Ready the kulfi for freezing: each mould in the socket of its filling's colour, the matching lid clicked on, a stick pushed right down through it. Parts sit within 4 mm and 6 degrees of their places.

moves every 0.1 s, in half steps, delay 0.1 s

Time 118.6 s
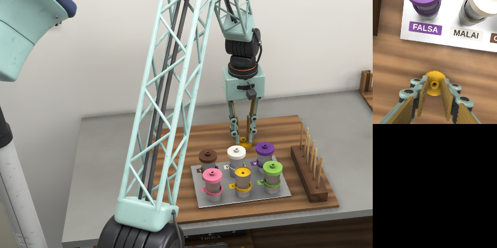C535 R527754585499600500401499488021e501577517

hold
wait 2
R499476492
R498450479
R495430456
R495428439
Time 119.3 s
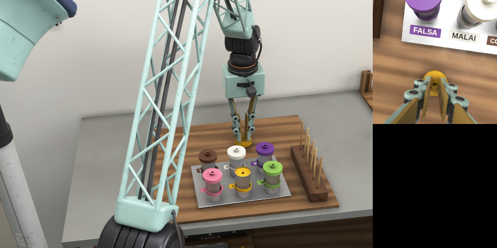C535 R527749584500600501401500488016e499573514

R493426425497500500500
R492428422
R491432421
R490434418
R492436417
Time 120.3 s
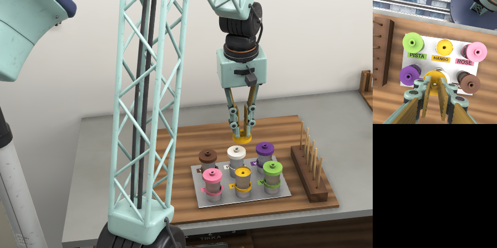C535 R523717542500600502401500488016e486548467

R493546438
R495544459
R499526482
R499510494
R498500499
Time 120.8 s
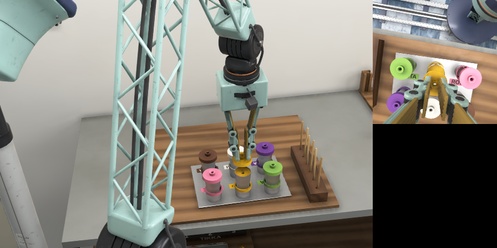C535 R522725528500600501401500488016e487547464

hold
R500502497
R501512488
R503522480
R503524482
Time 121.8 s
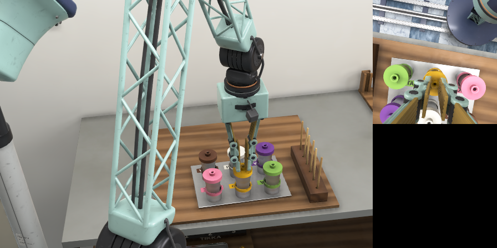C535 R522732524500600500401500488016e490549469

R500524500
R500528500
hold
R500530500
hold
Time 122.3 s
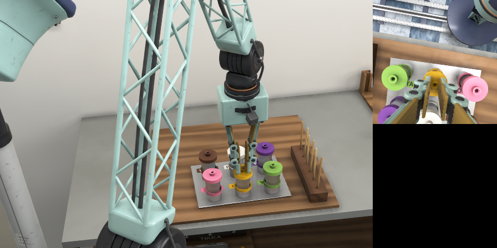C535 R522734524500600500401500488015e491549470

hold
R500516500
R500506500500500500514
R500504500
hold
R500504500
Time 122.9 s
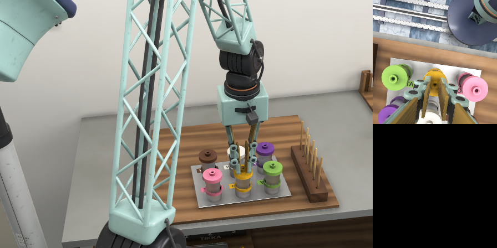C535 R522734524500600500401500488022e491549470

hold
hold
R500498500
R503474500
R511446498
R541430495
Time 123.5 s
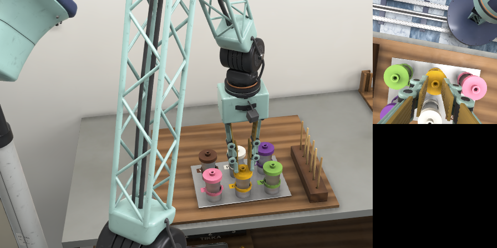C535 R522730524500600500401500488030e490549468

R574436494
R598458492
R609478490
R616492491
R617496489
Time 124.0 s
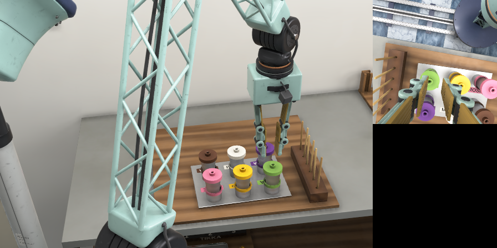C535 R544718523498600501401498488030e493547459

R614498490
R610500489
R593500491
R569500494
R538500496
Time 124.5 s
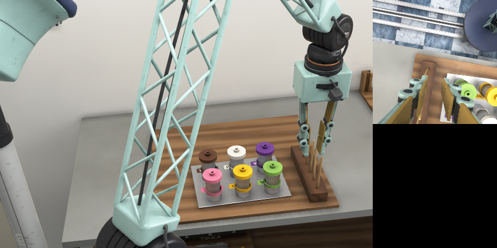C535 R570718521497600501401498488030e508551463

hold
hold
R500500500
R502502501
R502514501
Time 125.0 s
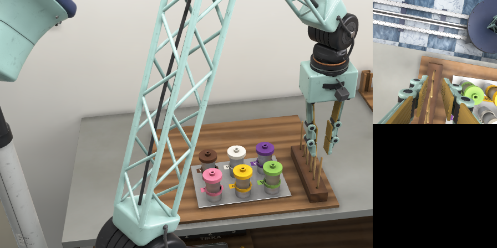C535 R573718520500600500401500488030e510552463

R500530500
R500542500
R500546500
R500542500500500500497
R500532500501500498470
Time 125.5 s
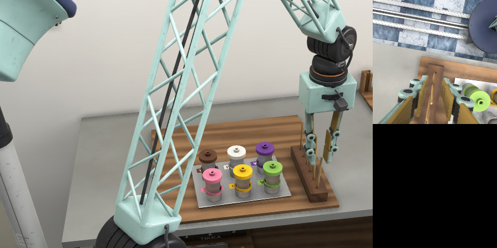C535 R573727520499600500401499488030e514555467

R500518500
R500510500
R500506500
hold
hold
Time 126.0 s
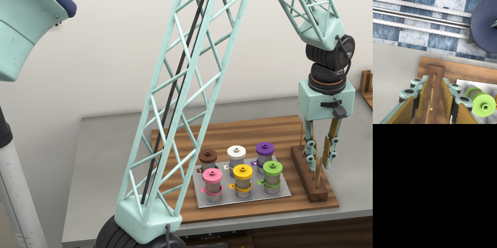C535 R573731520500600500401500488021e516556469

hold
hold
hold
R500472500
R498442499
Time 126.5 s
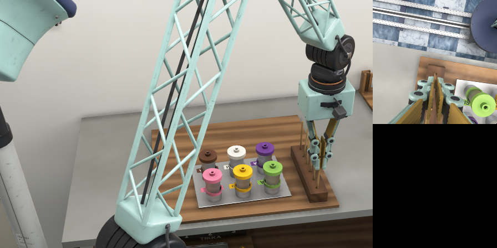C535 R573730520500600500401500488004e516556469

R491412498
R482406501
R455412504
R429428505
R409452505
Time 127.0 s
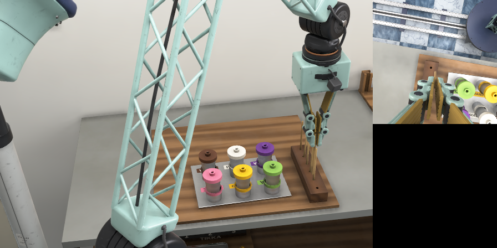C535 R567709521501600501401501488004e503549459

R398472504
R391488507
R389494506
R389498506
R389498506
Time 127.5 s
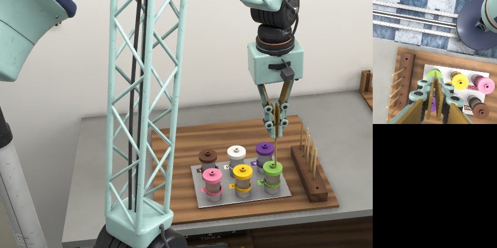C535 R540703522503600500401503488004e485543450

R389498506
R389498506500500507500
R391498507
R396498506
R413500503
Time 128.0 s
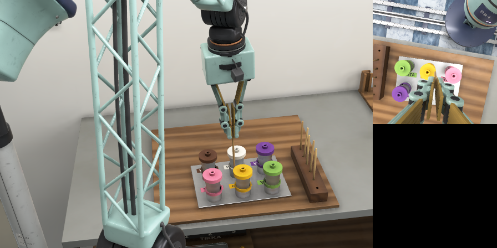C535 R512702523503600500401503488004e473541443

R436500503
R466500502
hold
R500502500
hold
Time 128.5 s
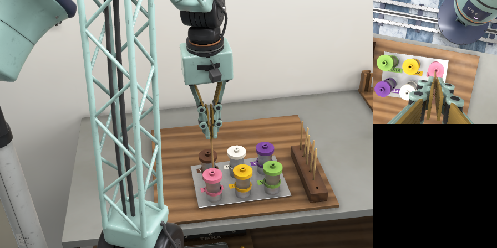C535 R501702524500600500401500488004e469541440

hold
R496506499
R494514498
R497518498
R498518499
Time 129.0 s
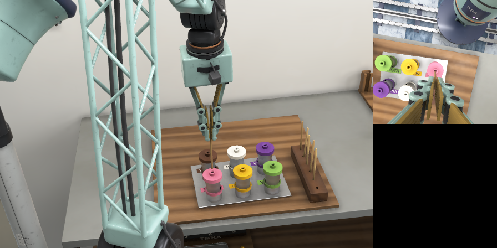C535 R500704524500600500401500488004e470541441

R500522500
R500530500
R500546500
R500564500
R500578500
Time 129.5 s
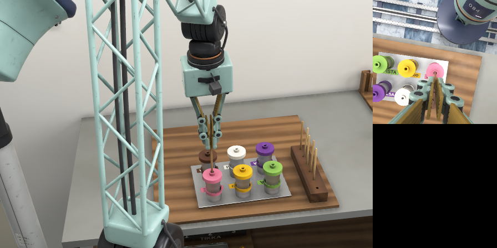C535 R500712523500600500401500488004e472542446

R500578500
R500566500
R500548500
R500528497
hold
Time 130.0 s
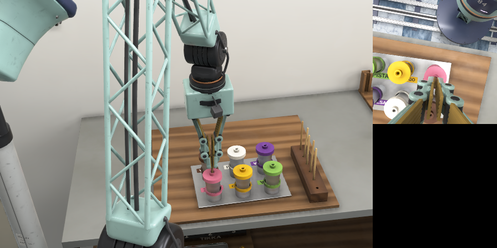C535 R500727524500600500401500488004e477545461

hold
R500508500
hold
R500506500
R500504500500500500516
hold
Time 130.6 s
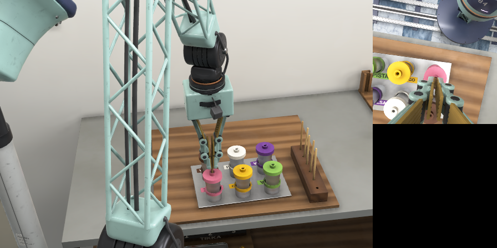C535 R500727523500600500401500488004e477545461

R500502500
hold
R500494500
R500474500
R500446500
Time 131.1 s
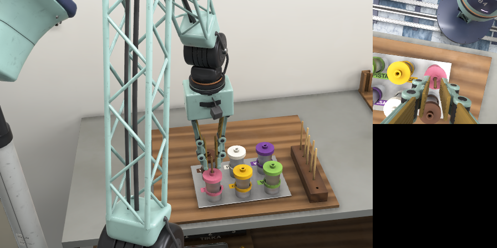C535 R500727523500600500401500488022e477545461

R505418504
R514408508500500500506
R537418520
R563440536
R581474549
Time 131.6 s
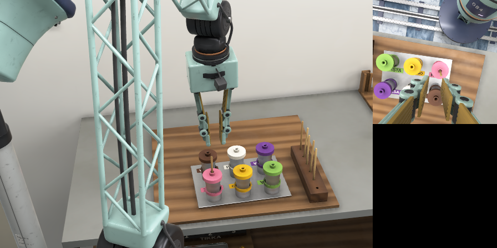C535 R505707526500600501401500488028e472542446

R588498552
R593516553
R593520553
R591522552
R593524553
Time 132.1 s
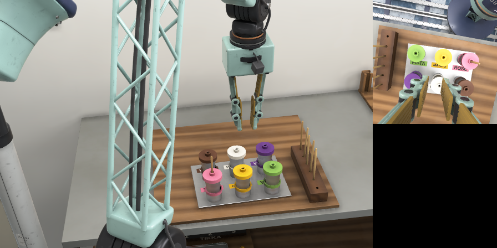C535 R528707540498600499401498488028e484546460

R593526553
R593524553
R593524553
R591524552
R589524551
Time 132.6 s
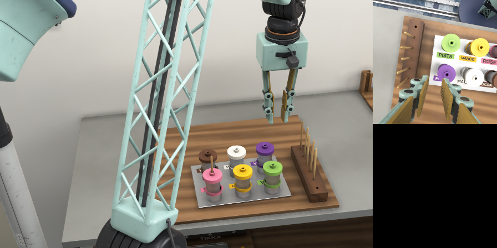C535 R551713554498600499401498488028e500554476

R586522548
R572520540
R552516531
R530510517
hold
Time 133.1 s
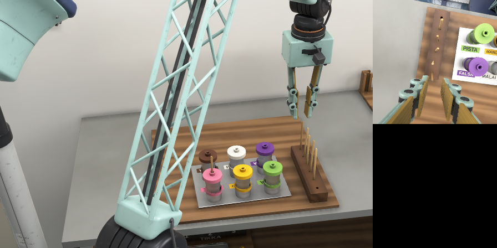C535 R569717564498600499401498488028e513563488

hold
hold
R500516500
R499530502
R499544502
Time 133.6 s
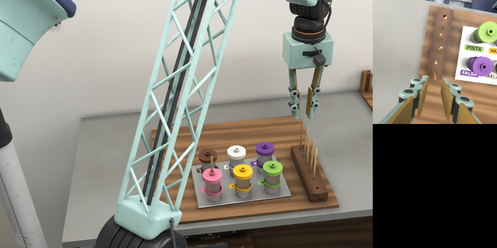C535 R570719564500600500401500488028e513563489

R500546500
R500540500
R500532500500500500472
R500520500
R500512500
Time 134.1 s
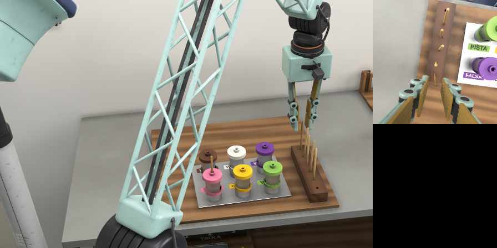C535 R569729564500600500401500488028e517567493

R500504500
hold
hold
hold
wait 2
R500470500
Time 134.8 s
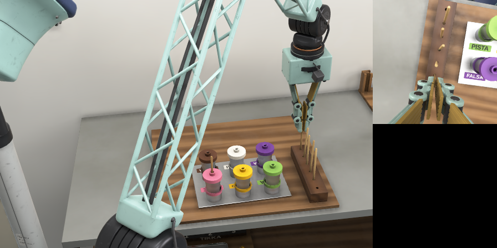C535 R570731565500600500401500488004e517567494

R498438499
R491408496
R479406495
R453412486
R427428478497500500500
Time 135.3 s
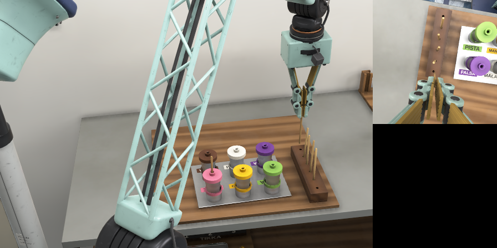C535 R568714564500600501401500488004e511561486

R406454473
R395474470496500502500
R394490469
R392494468495500504500
R392496468
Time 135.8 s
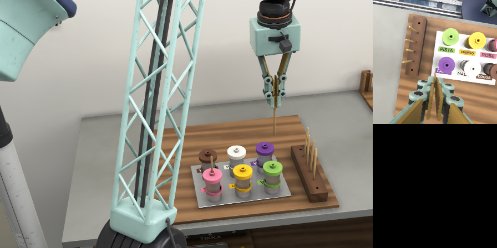C535 R544703557502600500401502489004e493551474

R398498470
R416498473496500505500
R437498481
R465500490
R488502496
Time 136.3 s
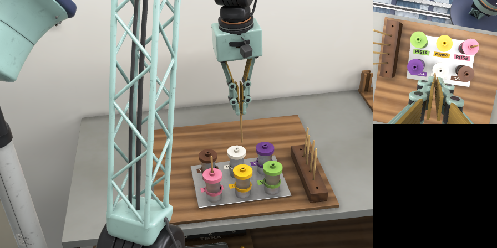C535 R521702550503600498401502489004e481546465

hold
hold
hold
hold
R498508496
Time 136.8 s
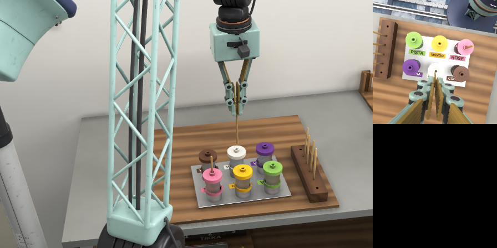C535 R520702549500600497401500489004e482547465

R493514492
R495518494
R498518499
R502522501
R500530500
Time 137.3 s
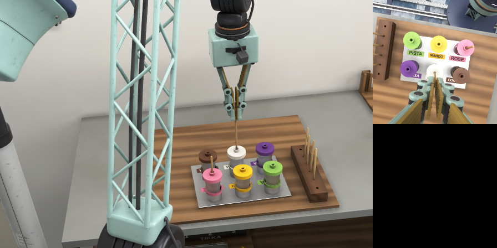C535 R519706548501600497401500489004e482547466

R498546499
R498566499
R500580500
R500580500
R500568500
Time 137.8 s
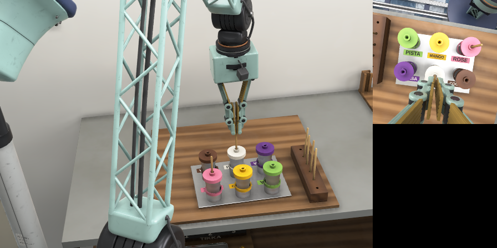C535 R519719548500600496401500489004e485550474

R500552500
R498532499
hold
hold
hold
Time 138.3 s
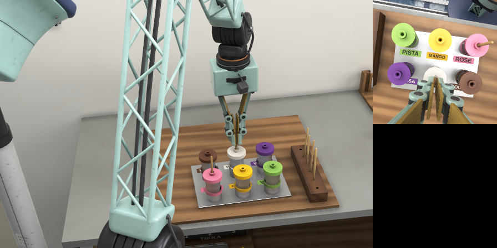C535 R519727548501600497401500489004e488553481

R500506500
R500502500500500500516
hold
hold
hold
R500494500
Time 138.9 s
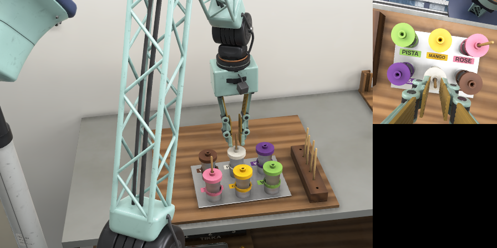C535 R519728548501600497401500489022e488553481

R500470500
R502440501
R507414500
R522406504499500502506
R554424507499500502500
